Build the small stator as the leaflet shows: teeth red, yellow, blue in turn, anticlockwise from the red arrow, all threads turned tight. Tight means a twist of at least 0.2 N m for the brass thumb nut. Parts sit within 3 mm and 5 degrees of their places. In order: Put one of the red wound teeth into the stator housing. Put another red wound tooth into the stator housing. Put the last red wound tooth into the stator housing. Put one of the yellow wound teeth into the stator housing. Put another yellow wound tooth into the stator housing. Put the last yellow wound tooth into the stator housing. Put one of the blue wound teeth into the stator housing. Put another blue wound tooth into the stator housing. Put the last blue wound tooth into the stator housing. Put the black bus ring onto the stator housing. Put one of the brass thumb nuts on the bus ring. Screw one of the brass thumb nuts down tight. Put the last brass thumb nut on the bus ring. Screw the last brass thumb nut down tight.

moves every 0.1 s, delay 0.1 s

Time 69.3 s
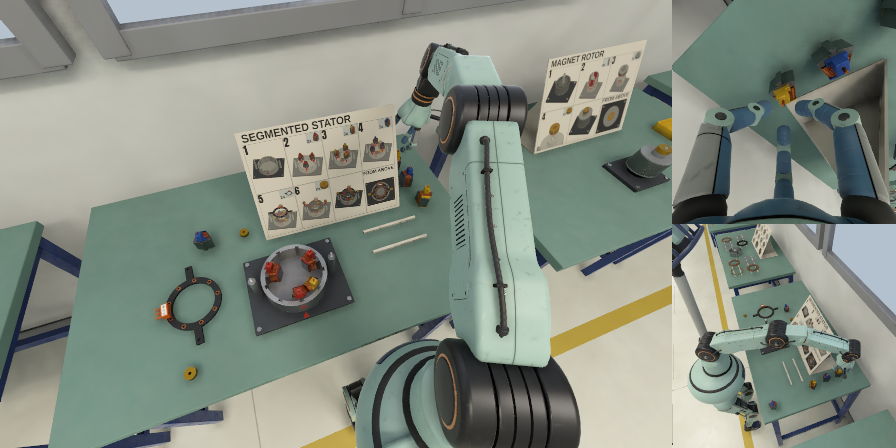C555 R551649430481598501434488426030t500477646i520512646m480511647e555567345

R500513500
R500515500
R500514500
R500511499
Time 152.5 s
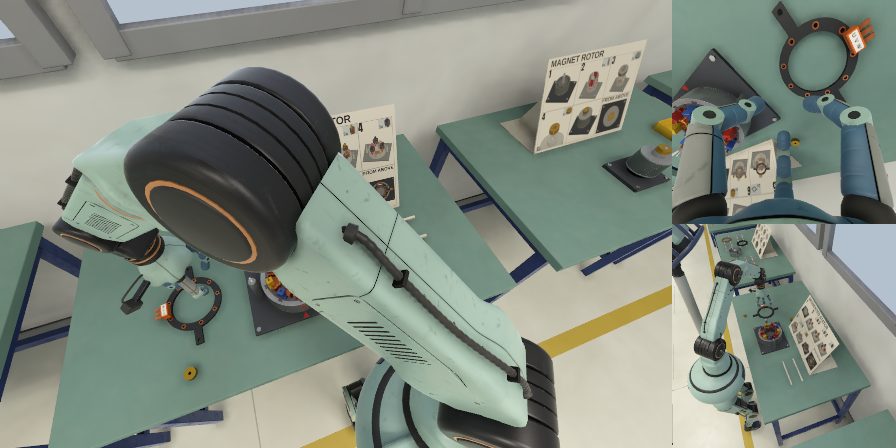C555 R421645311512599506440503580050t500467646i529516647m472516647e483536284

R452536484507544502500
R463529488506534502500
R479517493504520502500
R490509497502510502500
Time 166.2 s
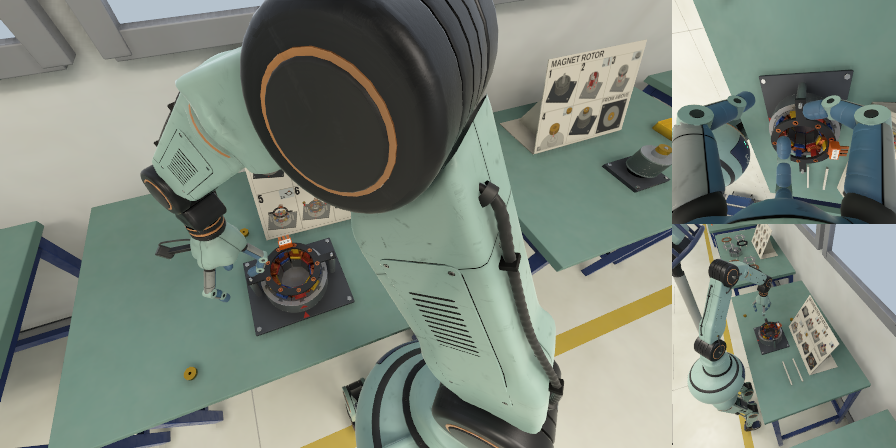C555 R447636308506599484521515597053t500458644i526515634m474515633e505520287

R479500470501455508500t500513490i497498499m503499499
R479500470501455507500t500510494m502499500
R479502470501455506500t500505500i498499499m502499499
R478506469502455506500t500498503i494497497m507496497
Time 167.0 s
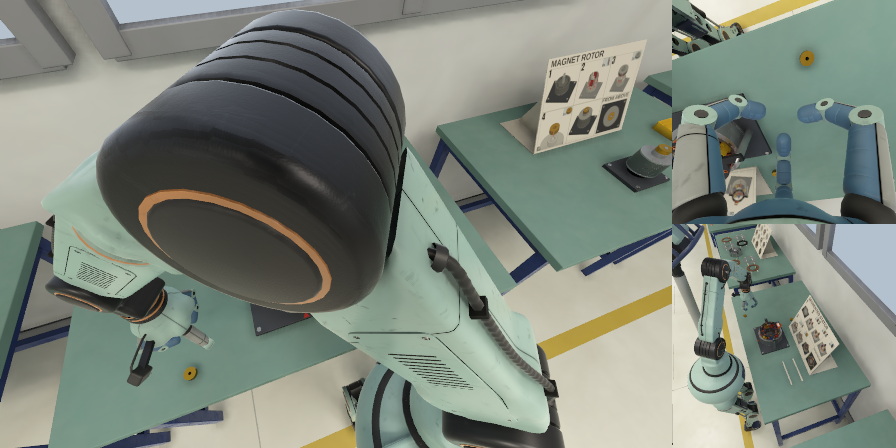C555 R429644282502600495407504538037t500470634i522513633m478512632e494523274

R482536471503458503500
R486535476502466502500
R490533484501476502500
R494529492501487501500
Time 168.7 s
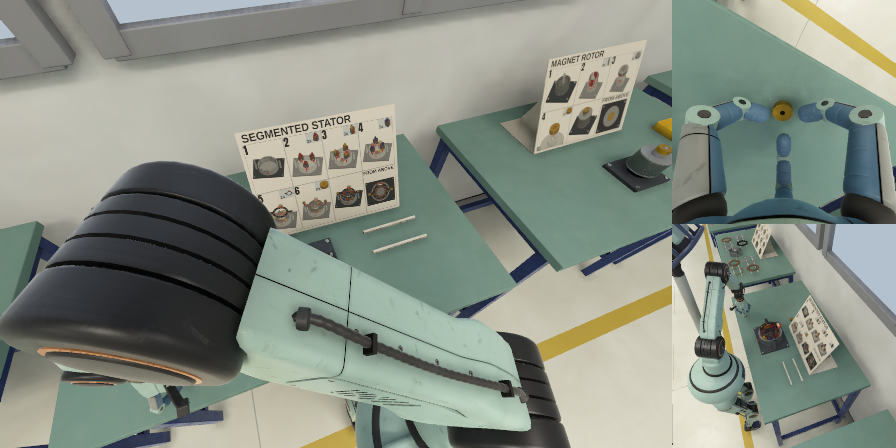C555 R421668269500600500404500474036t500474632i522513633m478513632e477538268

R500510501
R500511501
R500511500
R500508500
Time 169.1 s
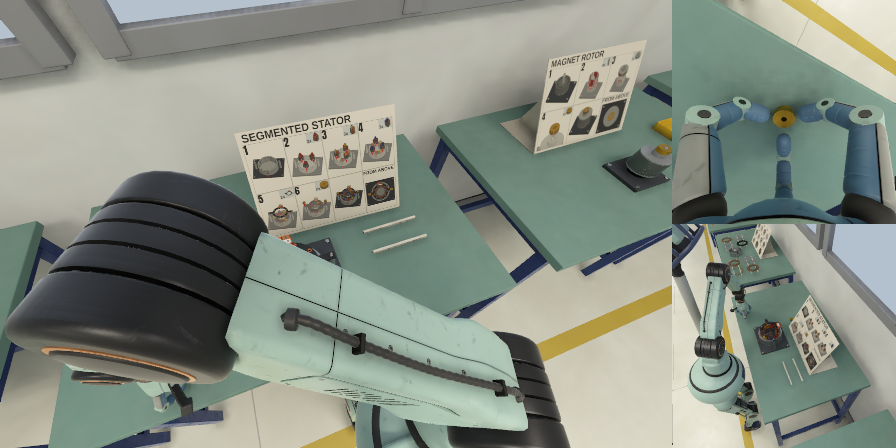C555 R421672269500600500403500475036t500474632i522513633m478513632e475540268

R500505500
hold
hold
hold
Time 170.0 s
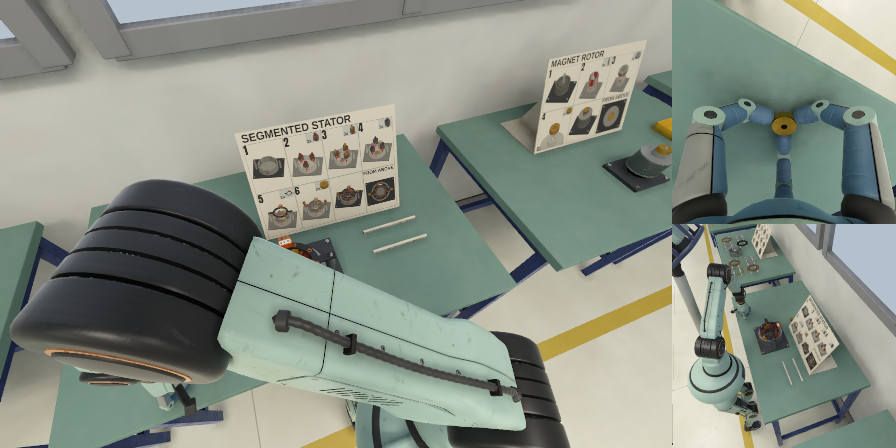C555 R421675269500600500403500475026t500479632i518510633m481511632e473542268

Rt500503500m504498500
Rt500500499i498499498m502499499
Rt500503497i494496495m506497496
Rt500506496i490494492m510494493
Rm509495494
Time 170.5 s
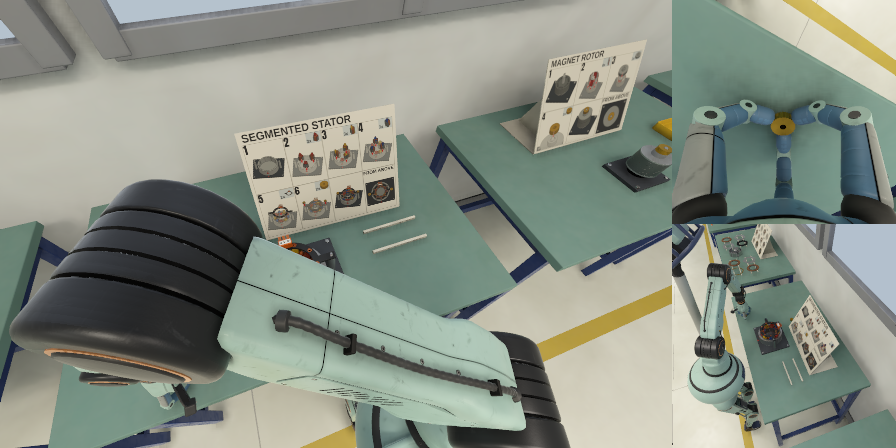C555 R421675269500600500403500475022t500480632i516508632m483509632e473542268

R500498501500498499500t500504498i493497496m506496496
R502493504500495499500
R506482510500487500500m506497496
R511466519500475500500
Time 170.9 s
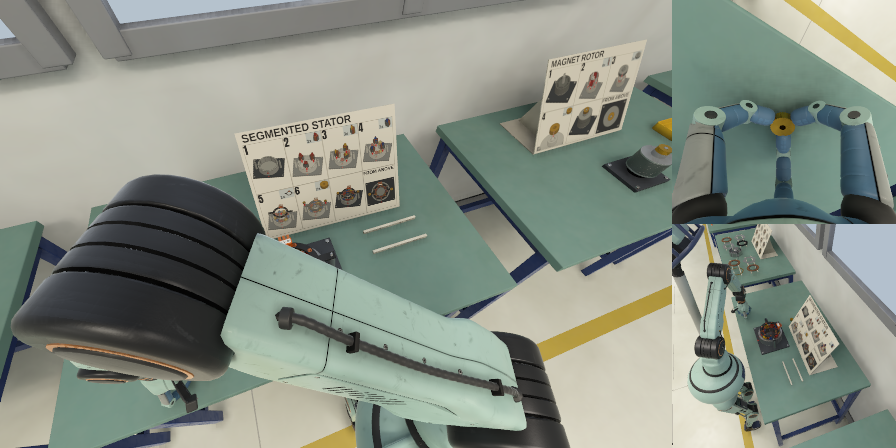C555 R422673271500600500405500469021t500480632i515508632m484509632e474541269

R517454528500464500500i493496496m507497496
R521449534500456500500t500505497i492496495m508496495
R523452537501452499500t500506496i491495494m509495494
R524459537501450499500i490495494m510495494
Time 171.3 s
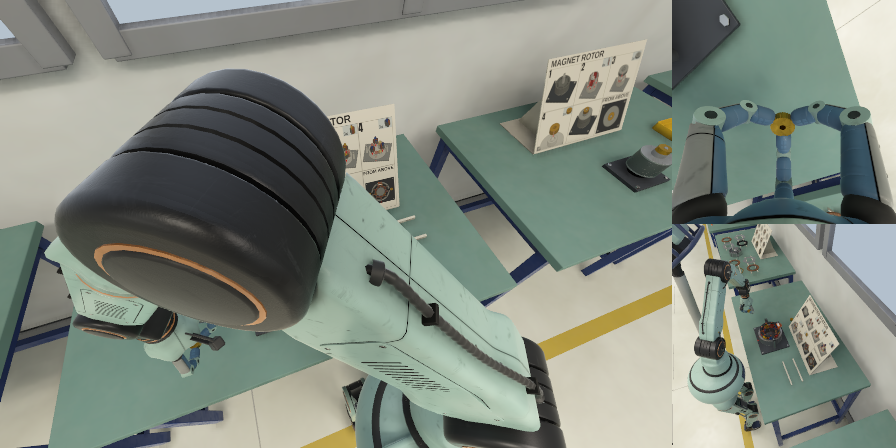C555 R429653283499600500437499422021t500480632i515508632m484509632e487528273

R524471536501450498500
R524486536501451498500
R524496536500451499500
R525499535500451499500
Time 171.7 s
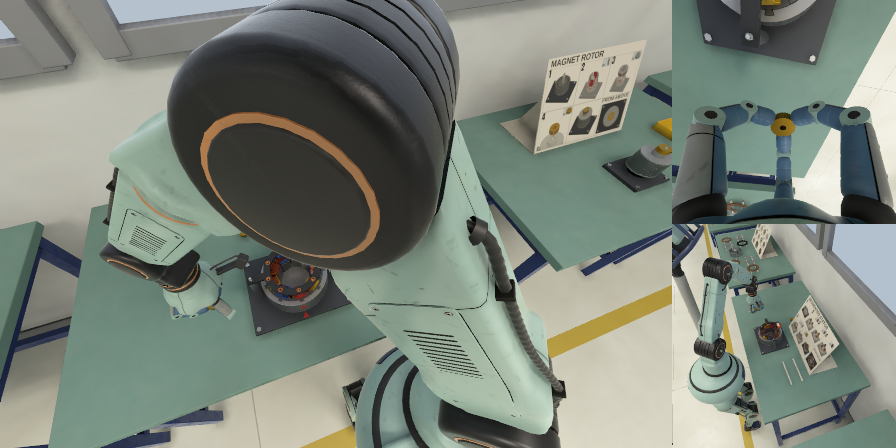C555 R440643299500600500508500400021t500481631i515508632m484509631e500520279

R523499532501454499500
R521500528501458499500
R515501521501468500500
R508502512501482500500
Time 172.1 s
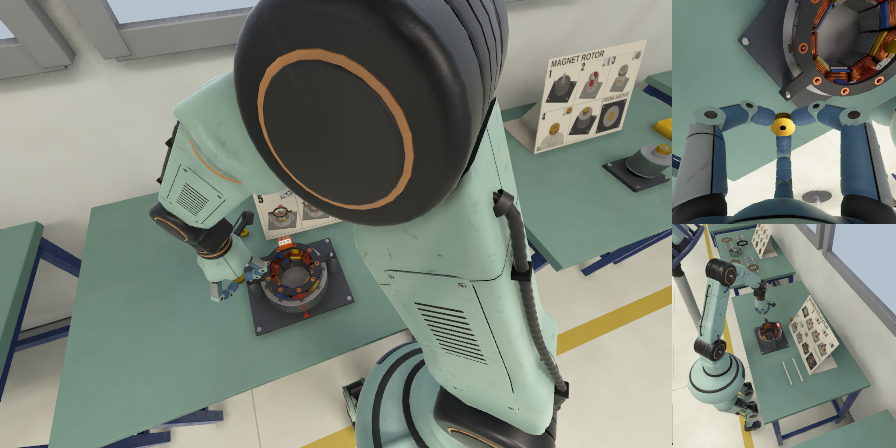C555 R449643312500600500567500426021t500481631i515508632m484509631e505519284

R504502505501492499500
Rt500505498i492496495m508495496
Rt500503499i493496497m506496497
R500500500
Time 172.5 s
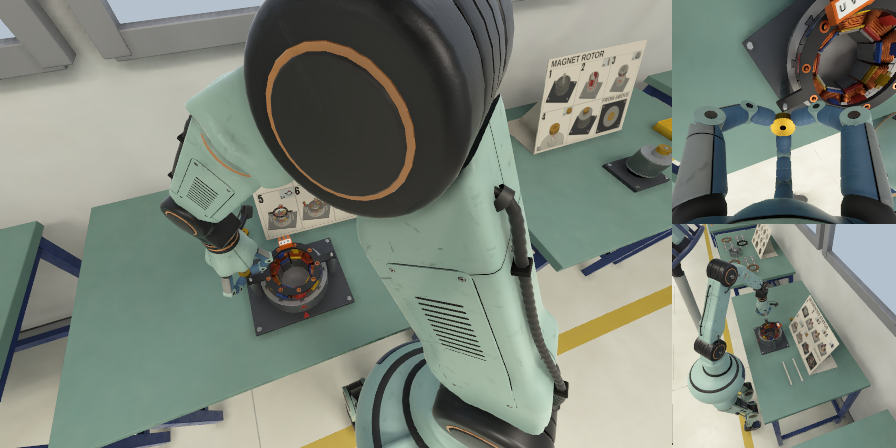C555 R451643315501600501575500434021t500480632i515508632m484509632e506519285

Rt500504498
Ri493497496
hold
hold
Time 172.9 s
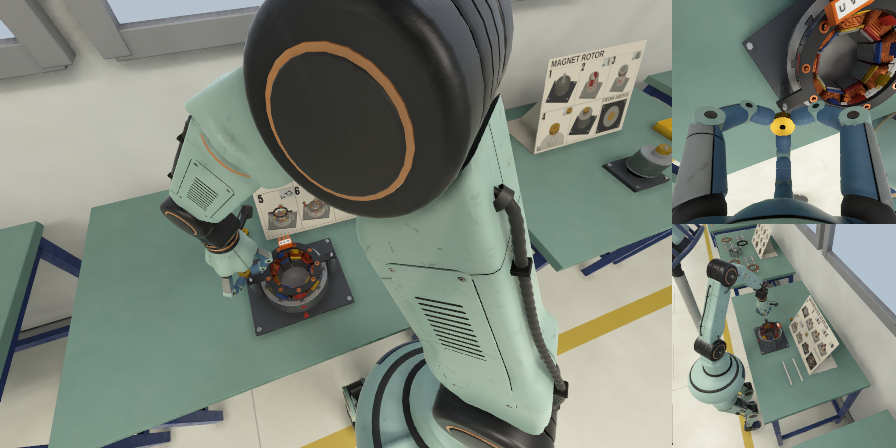C555 R451643315501600501575500434021t500480632i515508633m484509632e506519285

R500501500500499500500
R501503500500497500500
R501504500500496500500
R501504501500496500500
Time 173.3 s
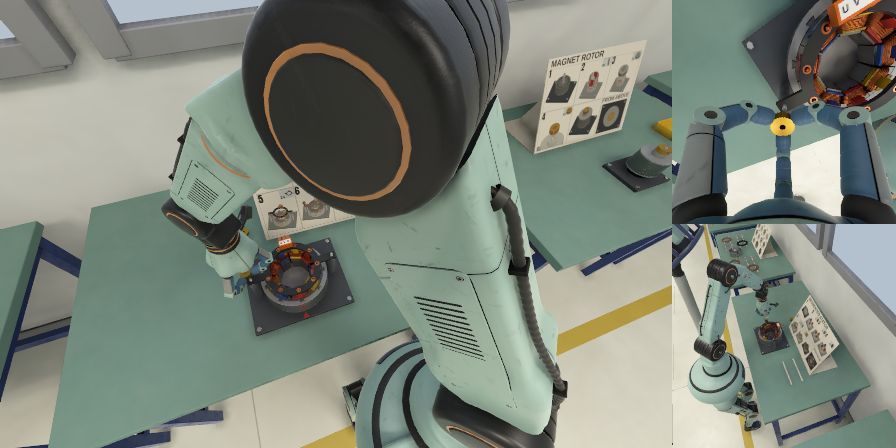C555 R451644315501600501577500436021t500480632i515508633m483509632e505519286

R501504501500496500500
R501504500500496499500
R501505500500497499500
R500505500
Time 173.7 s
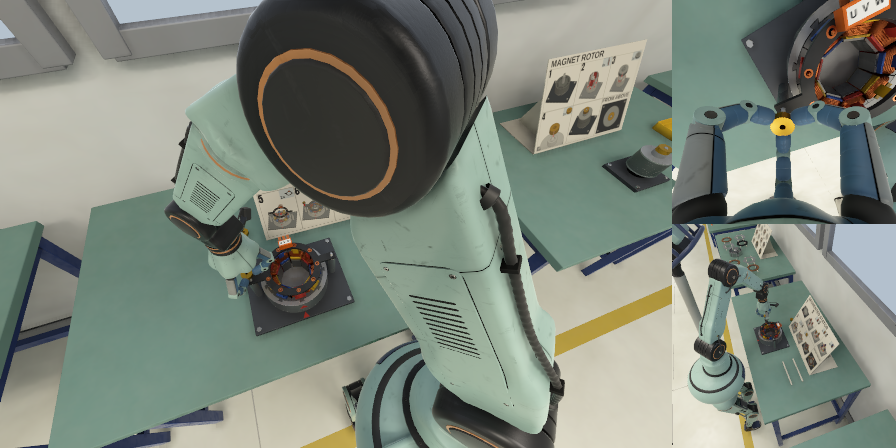C555 R451646315502600501581499441021t500480632i515508633m483509632e504520286

R500504500
R500504500
R501504500
R501504500
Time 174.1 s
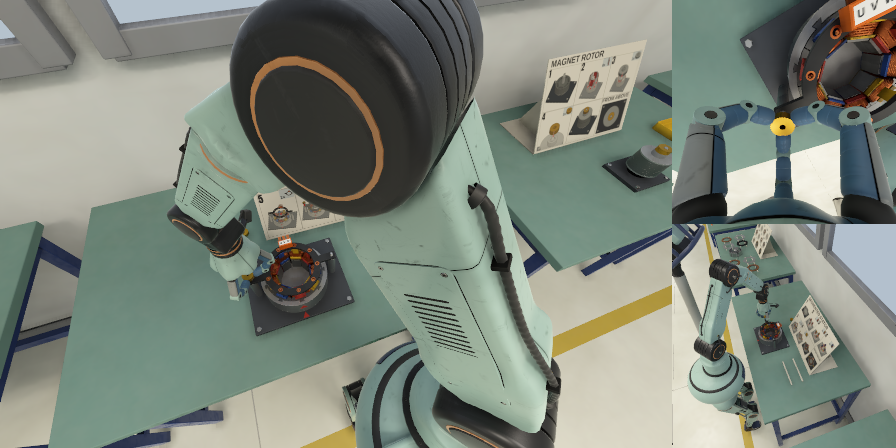C555 R452648315502600501581499442021t500480632i515508633m483509632e503521287

R500504500i494496495m507497496
R500503500
R500502500
R500503500
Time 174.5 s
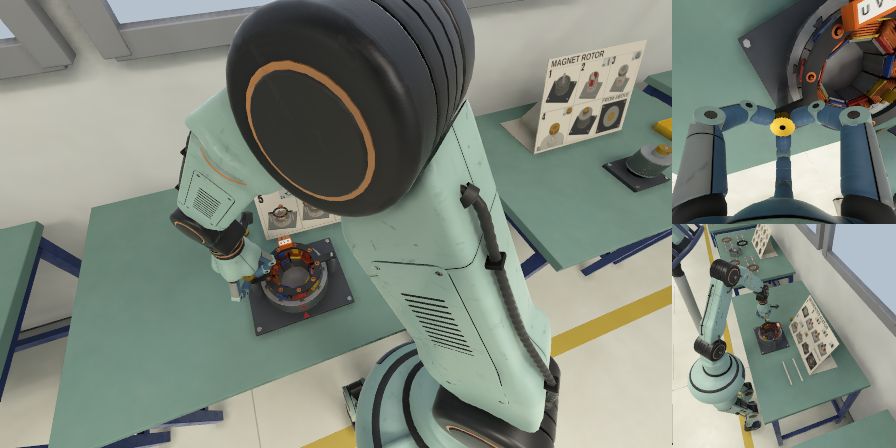C555 R452649315502600501581499442021t500480632i515508632m484509632e503522287

hold
R500502501
R500502501
R500499500t500505497i492495495m508495495
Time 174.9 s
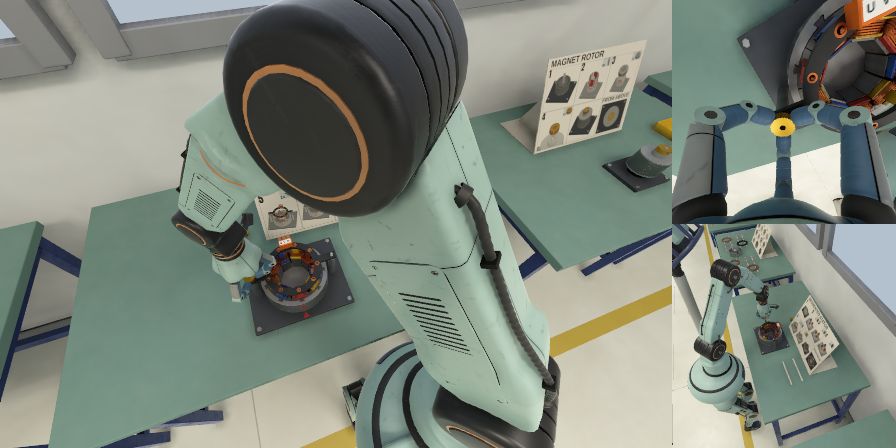C555 R452650315502600501581499442021t500480632i515508632m484509632e502522288

hold
hold
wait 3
R499499500500505500500t500506496i491495494m509495494
R498499500500512501500i490495494
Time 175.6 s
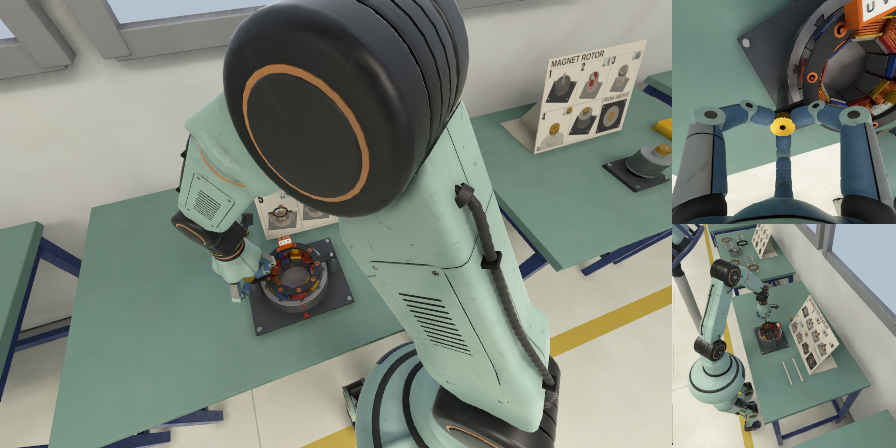C555 R452650315502600501581499441021t500480632i515508632m484509632e502522288

R499499500500524501500
R499499500500535500500t500506497
R499499500500545500500
R499499500501551501500
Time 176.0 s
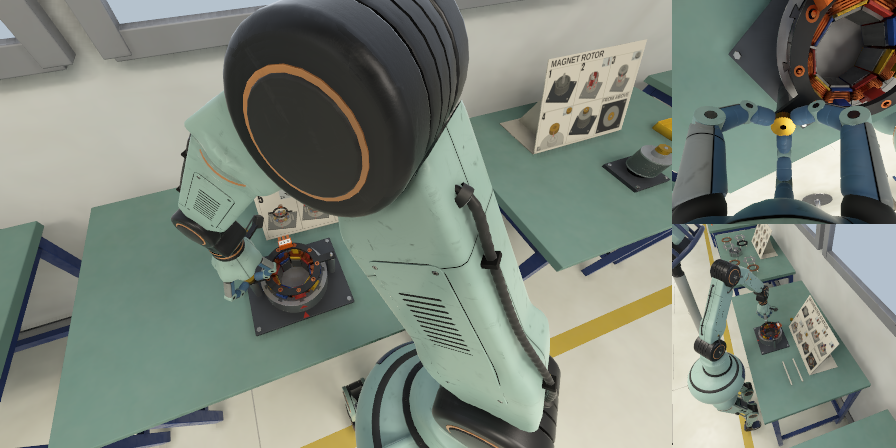C555 R451650315501600500556499417021t500481631i516508632m484509631e502522288

R499499500501553501500
R499499500500554500500
R499499500500554500500
R499499500501554501500
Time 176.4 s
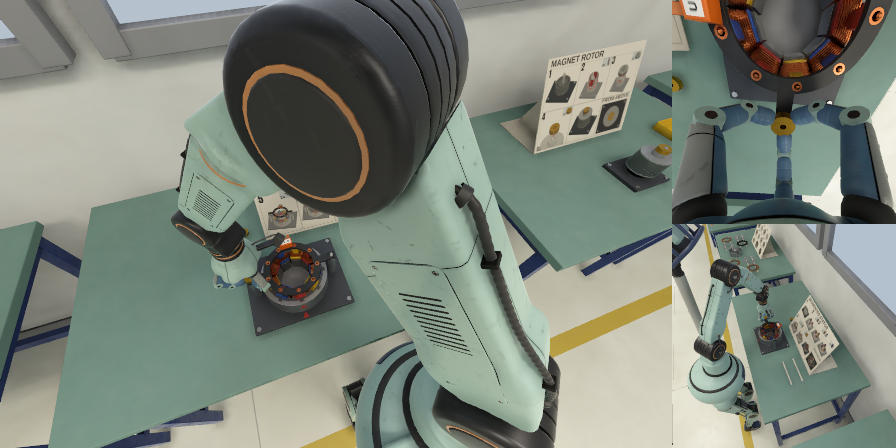C555 R451650314501600500481500402021t500481632i516508632m484509631e502522288

R500499500501554501500
R500499500500554500500
R500499501500554500500
R500499500501554501500
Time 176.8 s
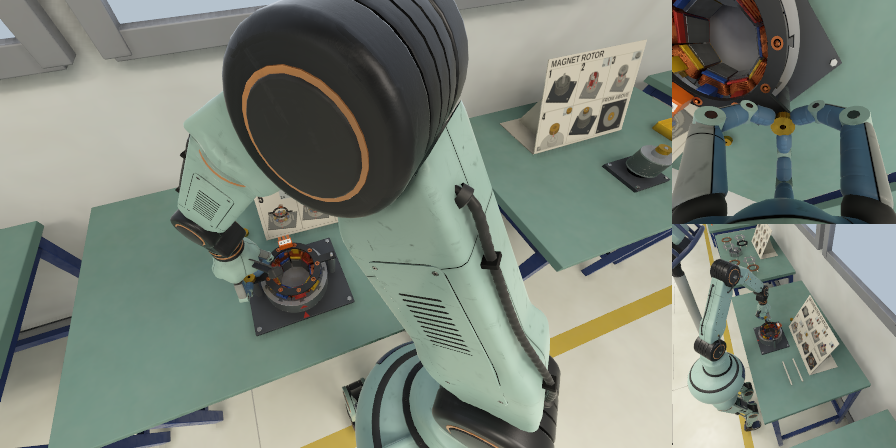C555 R451650314501600500415501447021t500481632i516508632m484509631e502522288

R500499500501554501500
R501499500500554500500m508493494
R501499500500554500500
R501499500501554501500
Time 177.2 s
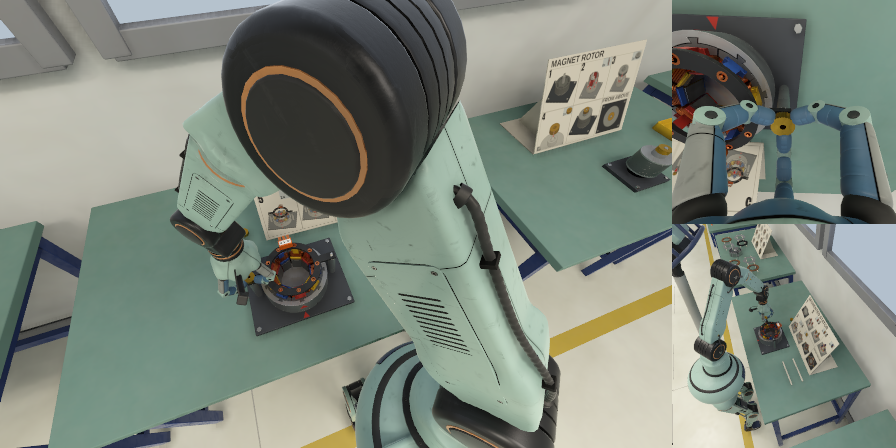C555 R451650314501600500403501526021t500481632i515508632m484509632e502522287

R501499500501553501500
R501499499500554501500
R501499499500554500500
R501499499501553500500
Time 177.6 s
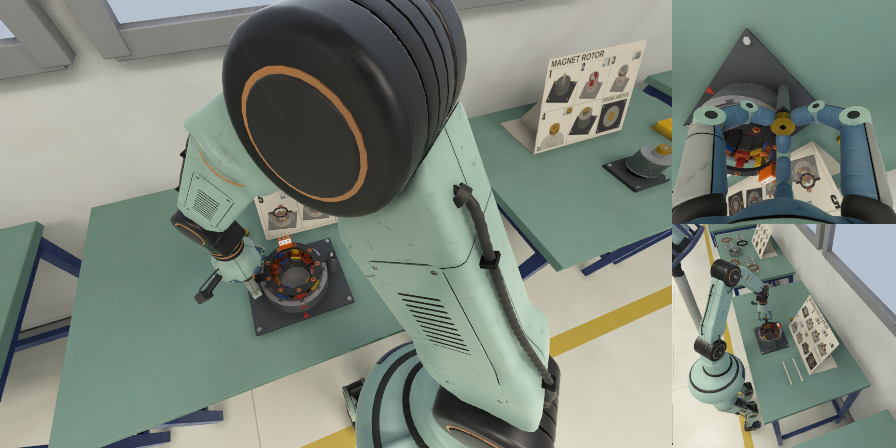C555 R451650315501600500463500593021t500481632i515508632m484509632e502522288

R500499499501554501500
R500499499501555501500
R500499499500554500500
R500499499500554500500
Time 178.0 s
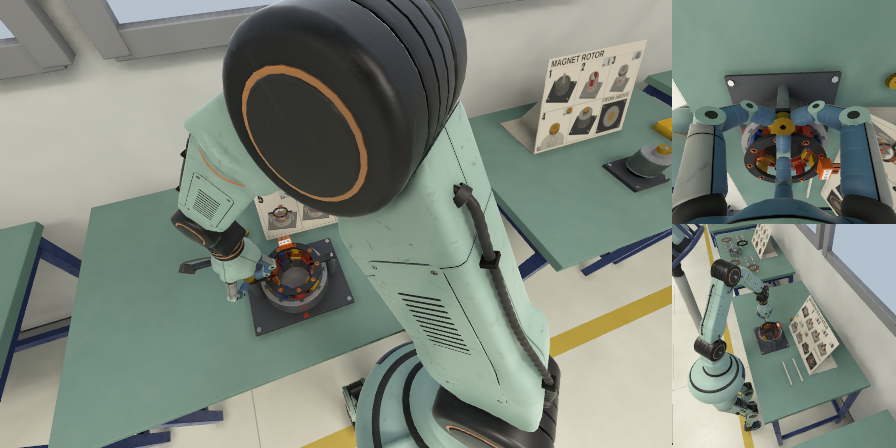C555 R451650315501600500532499595021t500481632i515508632m484509632e502522287

R500499499501554501500
R500499499501555501500
R499499499501555500500
R499499499501552500500
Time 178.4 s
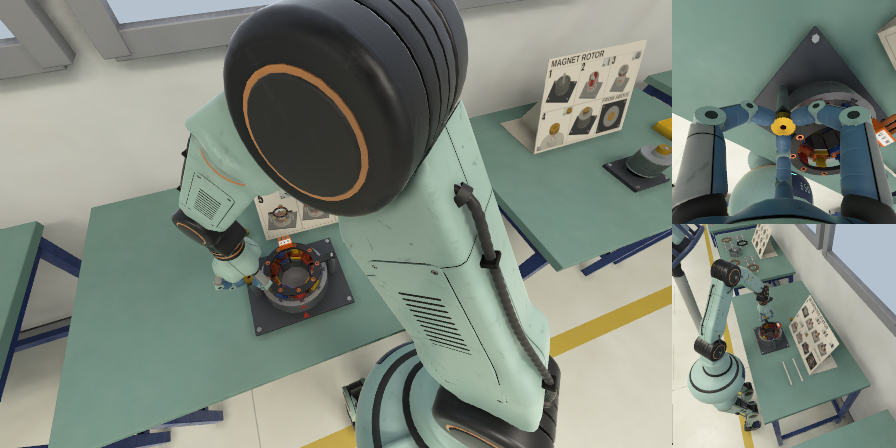C555 R451650315501600500591499541021t500481632i515508632m484509632e502522288

R499499499501541500500
R499499499500530500500
R499499499500516500500
hold
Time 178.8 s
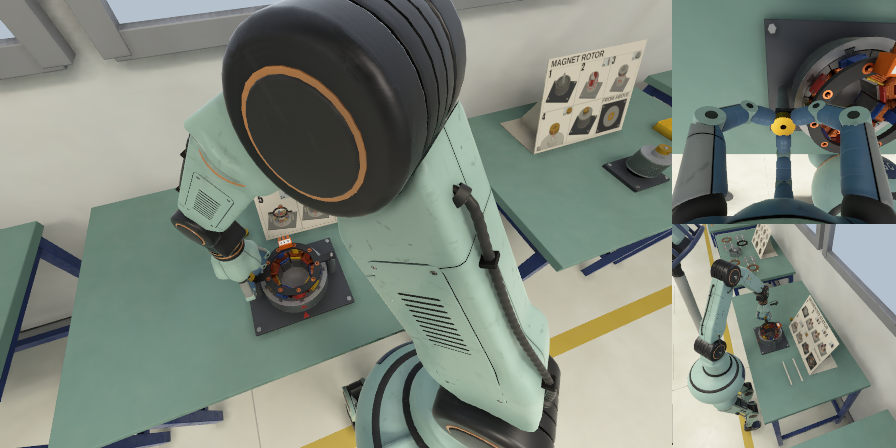C555 R451650315502600500598498479021t500481632i515508632m484509632e502522288

hold
R500500500500500500500
hold
hold
hold
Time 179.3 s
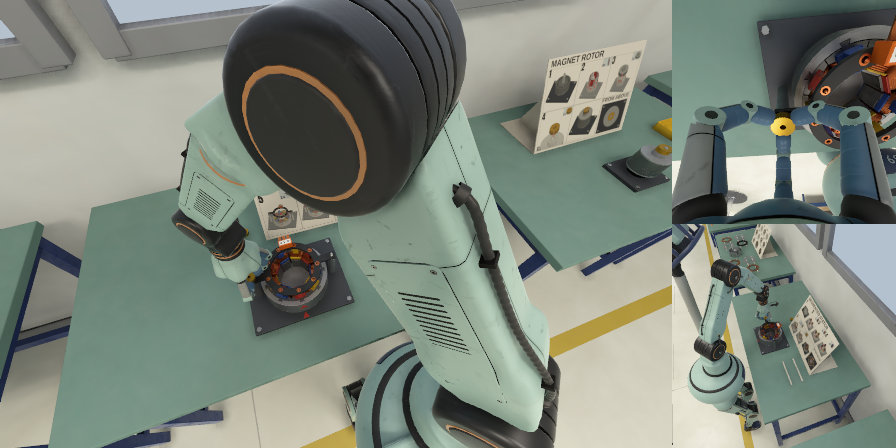C555 R452651315502600500596498474021t500481632i515508632m484509632e502522288

R499499499500498500500t500505497i491496494m508495495
R499499499500496500500t500502499i496498498m503498498
R499500499500487500500t500499500i501500500m499500500
R499500499500476500500t500497500i502501500m498501500
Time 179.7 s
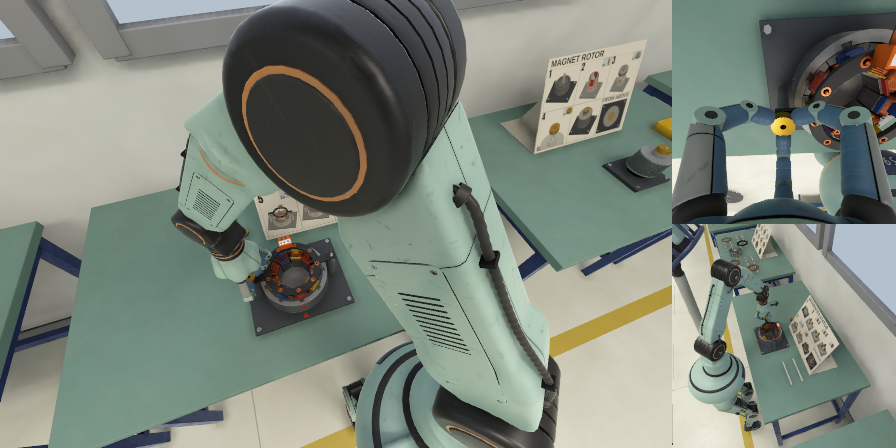C555 R451650315502600500598498479021t500480632i516509633m483509632e502522288

R499500499500463500500t500496500i503501500m497502500
R499500500500454500500m497502500
R500500500499450499500m498501500
R500500500499448499500i501500499
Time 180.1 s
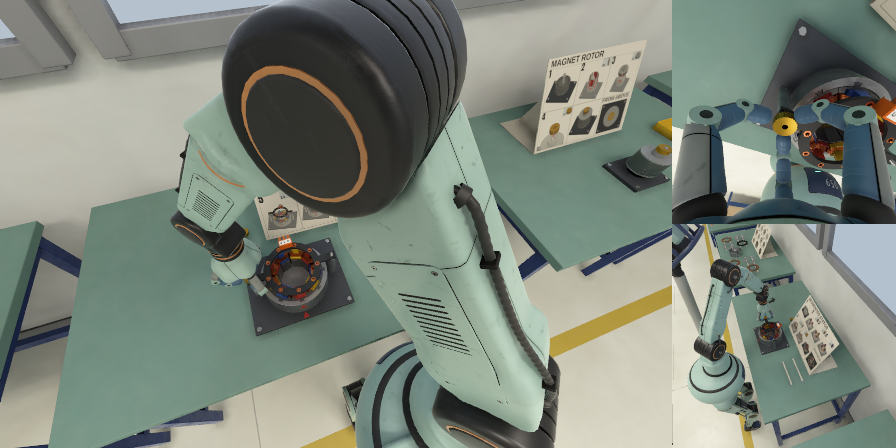C555 R451650314502600500589498545029t500477632i519510633m480511632e502522288

R500500500499448500500
R500500500499448500500i502501500
R500500500500448500500m500501500
R500500500500448500500i501501500
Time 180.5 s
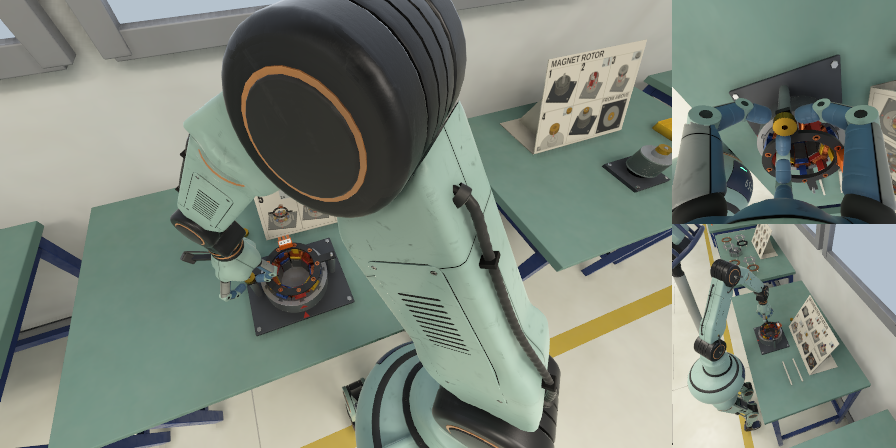C555 R451650314501600500531499595030t500476632i520511633m480511632e502522287

R500500500499448499500t500500501m499501501
R500500500499448499500i500501500
R500500500500449500500
R500500500500448500500
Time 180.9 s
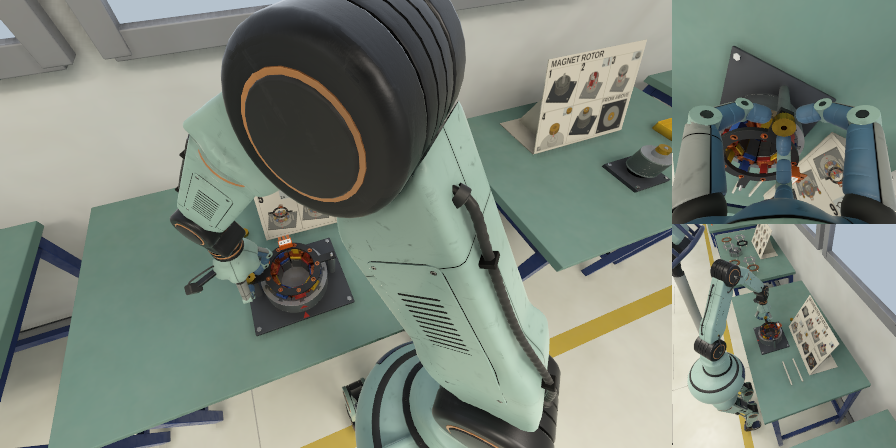C555 R451650314501600500463500593031t500476633i520512632m479511633e502522288

R500500500499448499500
R500500501499448499500
R500500501500448500500
R500500500500448500500
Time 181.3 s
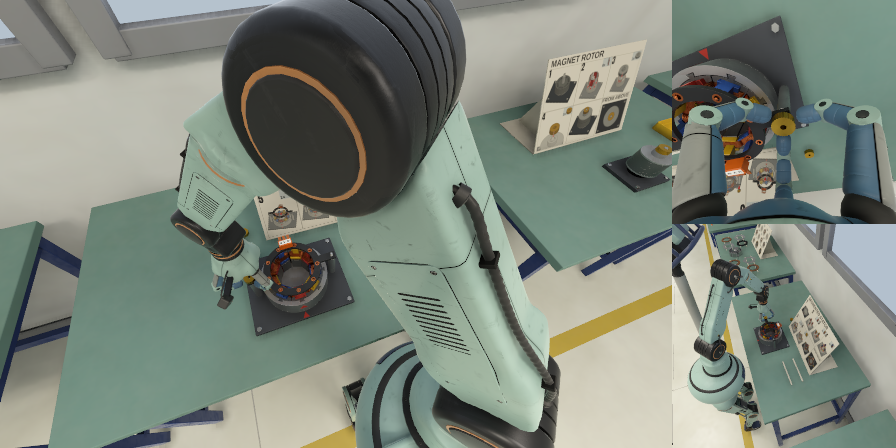C555 R451650315501600500408501540031t500476633i520512632m479512633e502522288

R500500499499448499500
R500500500499449499500
R500500500500449499500
R500500500500448500500
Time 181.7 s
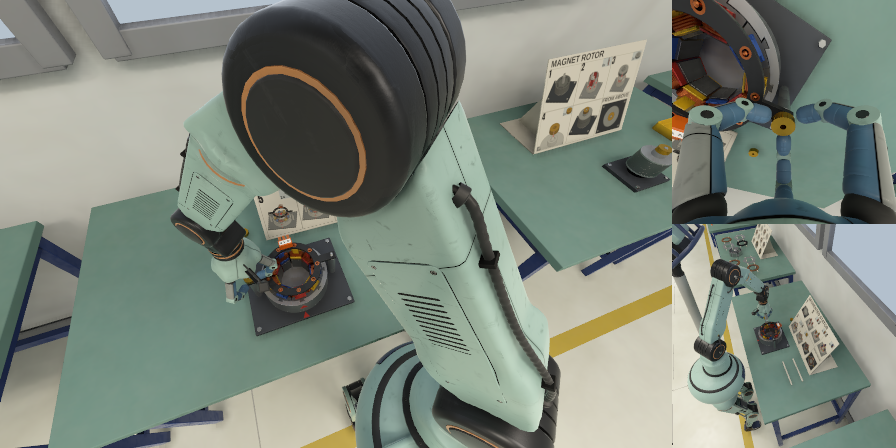C555 R451650315501600500407501463031t500476633i520512632m479512633e502522288

R500500500499448500500
R500500500500448499500
R500500500500448499500
R500500500499449500500
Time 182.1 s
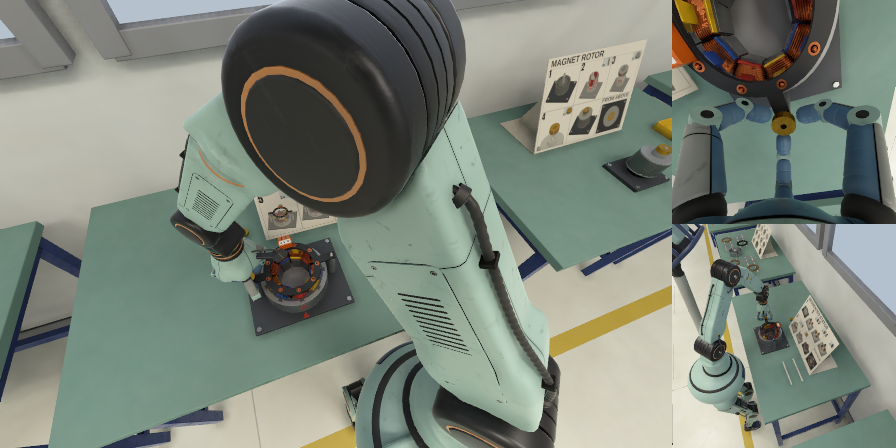C555 R451650314501600501461501408031t500476633i520512632m479512633e502522288

R500500500499449500500
R500500500500448500500
R500500500500448500500
R500500500500450499500
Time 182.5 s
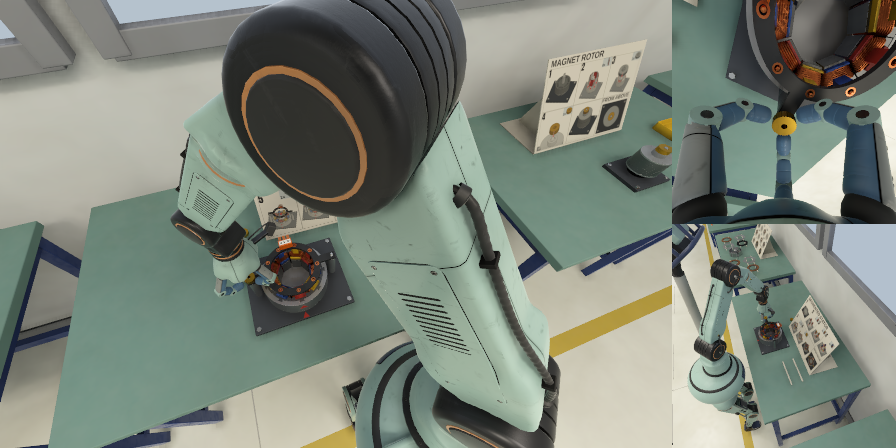C555 R451650314501600500546500411031t500476633i520512632m479512633e502522288

R500500500500459499500
R500500500500470500500
R500500500500484500500
R500500500500495500500
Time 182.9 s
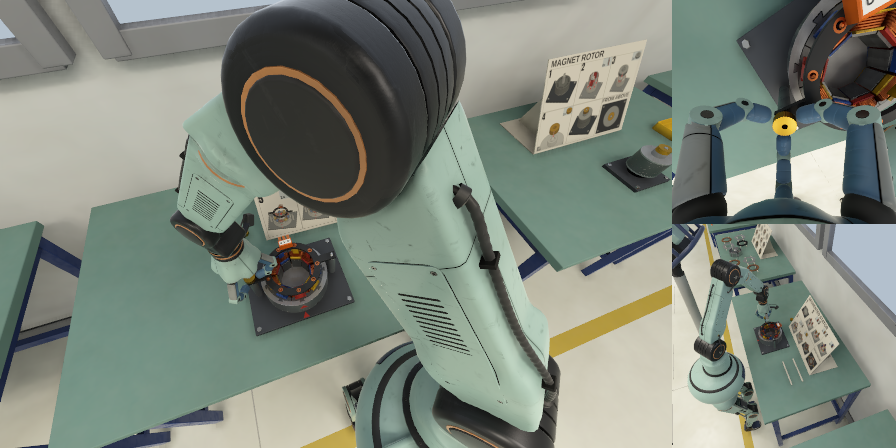C555 R451650315501600501580499440031t500476633i520512632m479512633e502522288

R500500500
hold
Rt500505500i496498500m505498500
R500500500500501500500
R500500500500504500500t500505500i496497500m505498500
